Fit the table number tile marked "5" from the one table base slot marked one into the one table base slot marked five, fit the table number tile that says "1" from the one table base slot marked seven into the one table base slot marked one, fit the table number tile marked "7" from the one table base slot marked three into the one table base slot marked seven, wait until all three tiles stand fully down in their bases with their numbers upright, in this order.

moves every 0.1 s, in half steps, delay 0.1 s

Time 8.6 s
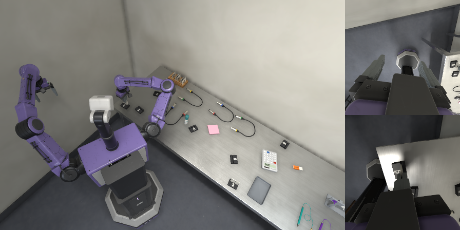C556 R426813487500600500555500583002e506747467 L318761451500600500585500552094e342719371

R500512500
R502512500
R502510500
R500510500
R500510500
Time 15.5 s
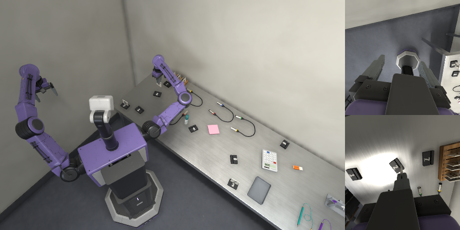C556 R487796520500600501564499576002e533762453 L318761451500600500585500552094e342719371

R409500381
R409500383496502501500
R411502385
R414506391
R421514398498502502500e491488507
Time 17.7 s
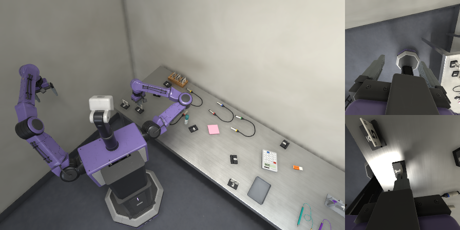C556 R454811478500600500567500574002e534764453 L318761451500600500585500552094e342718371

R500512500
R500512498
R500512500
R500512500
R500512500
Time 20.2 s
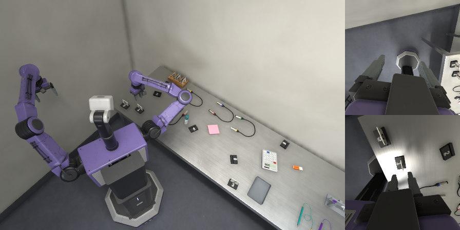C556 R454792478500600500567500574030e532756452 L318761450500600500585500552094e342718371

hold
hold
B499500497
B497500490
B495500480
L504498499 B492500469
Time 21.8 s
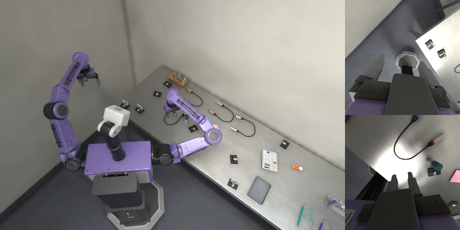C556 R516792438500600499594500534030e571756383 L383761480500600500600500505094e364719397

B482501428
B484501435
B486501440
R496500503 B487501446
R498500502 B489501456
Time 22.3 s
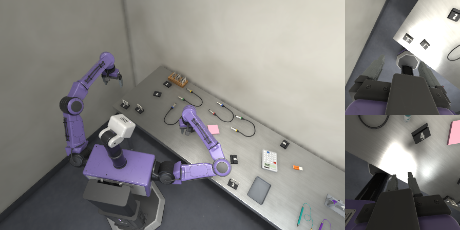C556 R537792408500600500600500509030e577756340 L419761481500600500598500480094e381719406

B492501467
L496500501 B495501477
R497500505 B498501487
L494502503
R499500504
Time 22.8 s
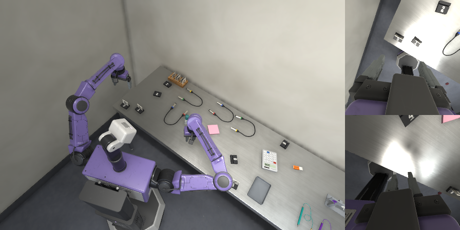C556 R542792396500600500600500501030e576756322 L431761479500600500596500472094e388718408

L498500500
hold
hold
hold
hold
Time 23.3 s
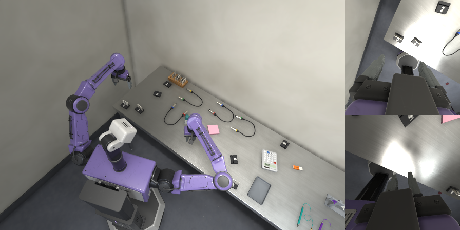C556 R543792396500600500600500500030e576755322 L431761479500600500596500471094e388718408

L500500500
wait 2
R516504486500492500500 B500500500
R536506469500484500500
R563512447500474500500
R585516430500470500500
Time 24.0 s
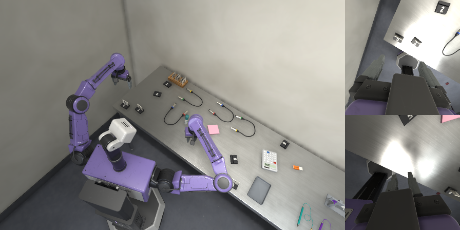C556 R546792393500600500600500506030e577762317 L431761480500600500596500471094e388718408

R600520418500466500500e494620430 Le500500500
R605520413500464500500e481602424
R605520413498464498500e472562417
R598516418497464496500e468530418
R594516422497464496500e468512426
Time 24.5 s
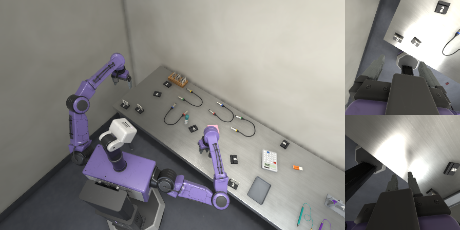C556 R566796377498600501596501529030e575781303 L431761479500600500596500471094e388718408

R600516418499462496500e464510428
R607520412500458498500e463512435
R610520408500456498500e461512439
R608520408498456498500e467512454
R603518413498458498500e476512469
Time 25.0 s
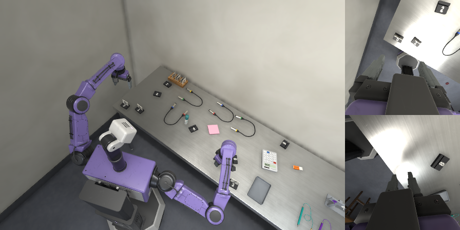C556 R588800359499600501582500557030e567785288 L431761479500600500596500471094e389719408

R594518420500460498500e481512476
R581516432500462498500e488508486
R570514440500466498500
R558512452500470498500
R542514466500476498500
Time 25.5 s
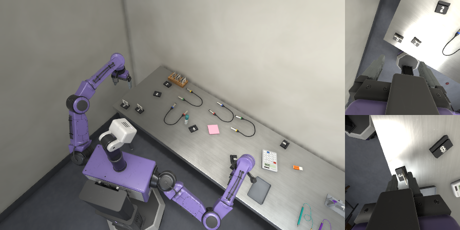C556 R608804342499600500562500579030e563787283 L431761479500600500596500471094e388718408

R522520481500484498500
R509520493e496512499
hold
hold
hold
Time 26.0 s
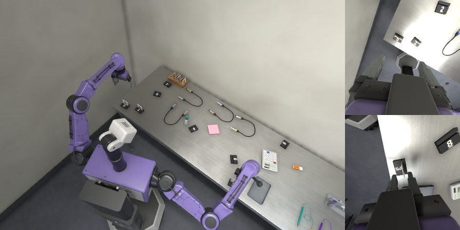C556 R614808337500600500552500585030e562790283 L431761479500600500596500471094e388718408

hold
R498510502500498500500
R499520504
R497532506500496500500e494518499
R499538506e492518497
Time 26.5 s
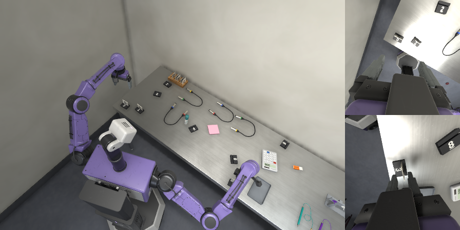C556 R614810338500600500551500586030e562791283 L431761479500600500596500471094e388718408

R498536502e491514495
R500528500e494512497
R500516500
hold
hold
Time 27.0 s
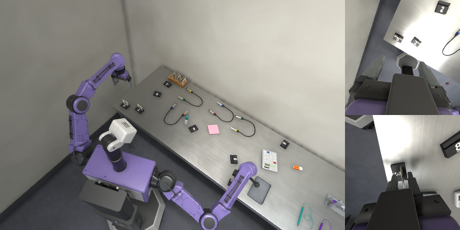C556 R613816338500600500551500586030e560794282 L431761479500600500596500471094e388719408

hold
R498500500500500500470
hold
hold
hold
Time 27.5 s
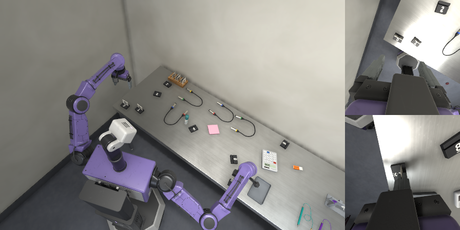C556 R613816338500600500551500586002e560795282 L431761479500600500596500471094e388719408

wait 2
R502482500
R502460500500502500500e505456489
R502436500500512500500e511432490
R500424502500526500500
R505418507500544500500
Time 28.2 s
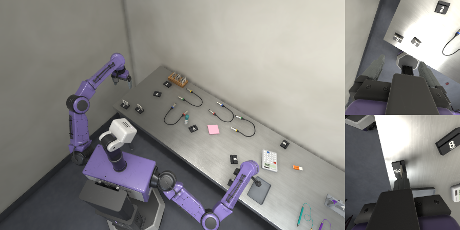C556 R614809338500600500554500584002e561788281 L431761479500600500596500471094e388718408

R510418513500558500500
R519422520500570500500
R526428529500576500500
R538444539500580500500
R547460550500580500500
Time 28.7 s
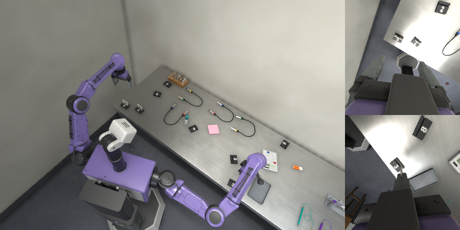C556 R617791342500600500587500549002e565773284 L431761479500600500596500471094e388719408

R556480555500578500500
R559492559500574498500
R556498557500564498500
R549500550500554498500
R533500532500534498500
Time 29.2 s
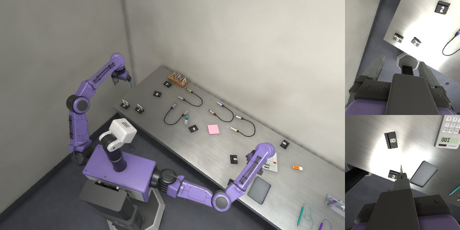C556 R629788354499600500600501494002e573768300 L431761479500600500596500471094e388719408

hold
R505498503
hold
hold
hold
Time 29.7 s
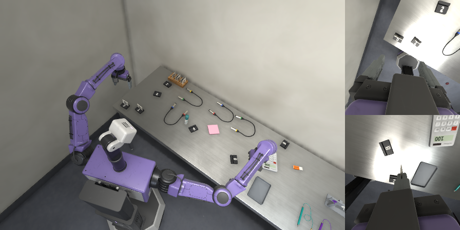C556 R632788357500600500599500484002e576769307 L431761479500600500596500471094e388719408

B501500505
B503500513
B505500524
R499498504 L496502503 B506500533
B508500541
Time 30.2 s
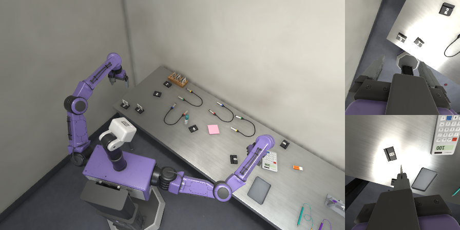C556 R631788368500600500599500489002e577769313 L424761480500600500597500476094e386719407

L496500501 B510500549
R498500502 B512501557
L496500501 B513501564
R497498505 B514501570
B515501574
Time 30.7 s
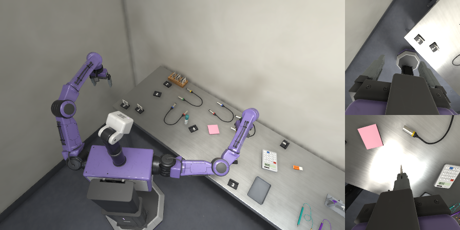C556 R620788412500600500600500509002e578770345 L394761479500600500600500496094e373718400

B516501578
B516501580
R498500500 B517501583
B517501583
B516501582
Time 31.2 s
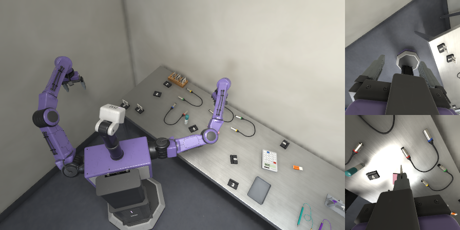C556 R588788469500600500593500538002e569770392 L353761467500600500597500526094e356718386

L498500498 B516501580
B516501577
B515501573
L500500500 B513501567
B512501561
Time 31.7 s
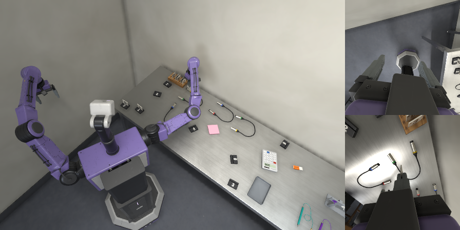C556 R544788513500600500578500562002e546770434 L318761445500600500585500552094e344718367

B511501553
R504498497 L502498500 B509501546
L502500502 B507501537
B505501528
R504500497 B504501518
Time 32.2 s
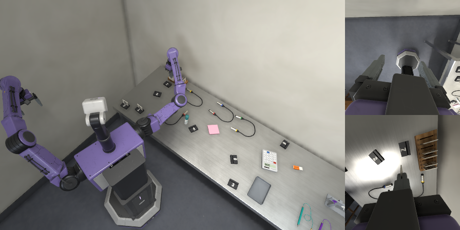C556 R510788533500600500566500575002e523770459 L301761426500600500575500566094e339719352

B502501508
R504500499 L502498502
hold
hold
hold
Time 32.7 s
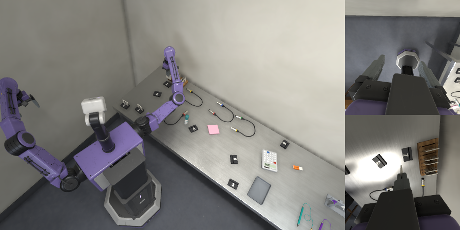C556 R508788535500600500565500576002e522770460 L300761424500600500574500567094e339719351

hold
R500512516 B500500500
R502526532
R503544550
R502558556
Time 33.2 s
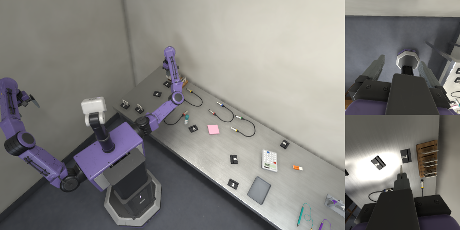C556 R508791538499600500565501576002e520770462 L300761424500600500574500567094e339719351

R501568548
R501570534502498498500
R502564518
R501554508
R500540502
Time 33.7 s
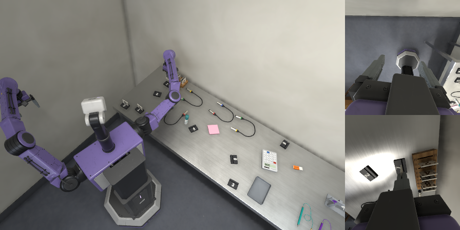C556 R508805546500600500564500577002e516773466 L300761425500600500574500567094e339719351

R500528500
R500516500
R500508500
hold
hold
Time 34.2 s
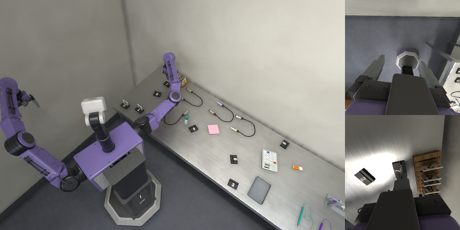C556 R508810546500600500564500577002e517773465 L300761424500600500574500567094e339719351

hold
R500502500
R500506500
R500510500
R500512500
R500512498
R500512498
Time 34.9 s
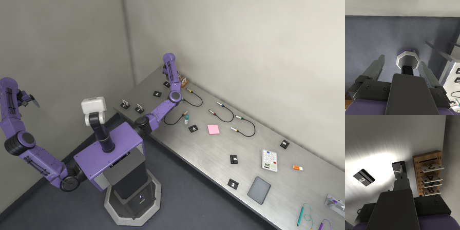C556 R508812547500600500564500577002e517773465 L300761424500600500574500567094e339719351

R500512498
R500512500
R500512500
R500512500
R500512500
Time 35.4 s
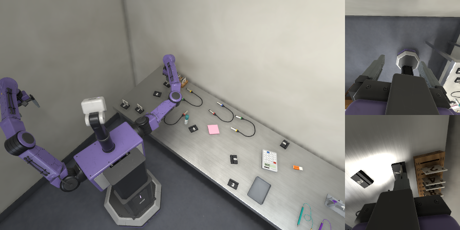C556 R508815546500600500564500577002e518773464 L300761424500600500574500567094e339719351

R502510500
R500508500
hold
hold
hold
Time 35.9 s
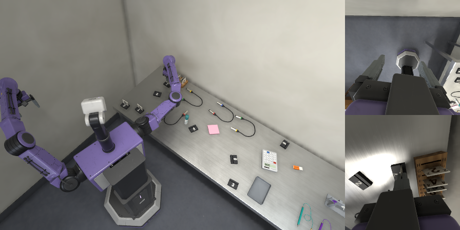C556 R508817546500600500564500577002e518773464 L300761424500600500574500567094e339719351

R500502500500500500528
hold
R500500500
R500494500
R500478500
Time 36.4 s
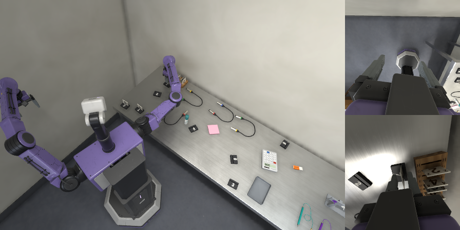C556 R508817546500600500564500577030e519773464 L300761425500600500574500567094e339719351

R500458500
R500430498
R500408498
R498398500e467492525
R500400500e463482527 Le500496498
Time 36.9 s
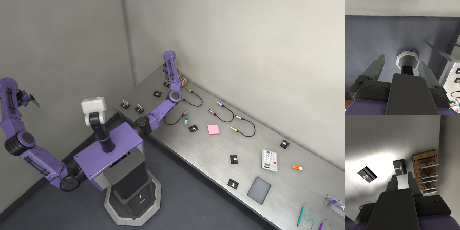C556 R508804546500600501564500577030e517773465 L300761425500600500574500567094e339719351

R498410500e463474523
R500424500e469468522
R500450500
R500476500
hold
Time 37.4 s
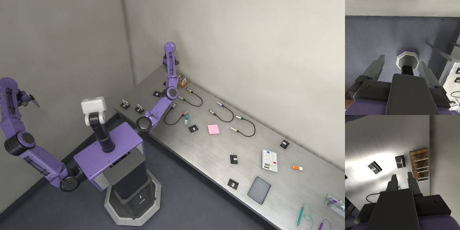C556 R508787546500600500564500577030e510768470 L300761424500600500574500567094e339719351

hold
R500500500
hold
hold
hold
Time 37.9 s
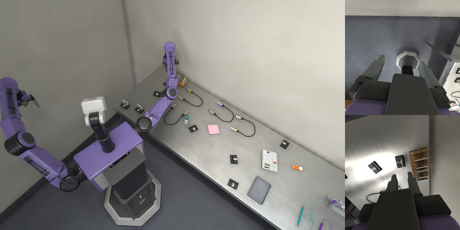C556 R508787546500600500564500577030e510768470 L300761424500600500574500567094e339719351

hold
hold
hold
hold
hold
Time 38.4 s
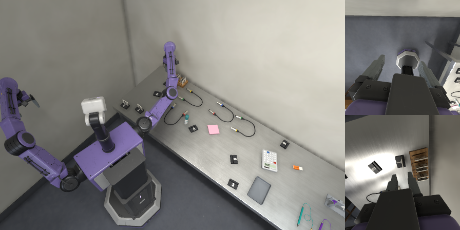C556 R508787546500600500564500577030e510768470 L300761424500600500574500567094e339719351

hold
hold
hold
hold
hold
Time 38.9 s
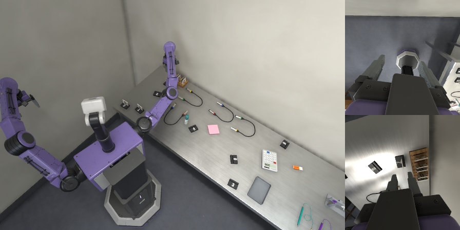C556 R508787546500600500564500577030e510768470 L300761424500600500574500567094e339719351

done
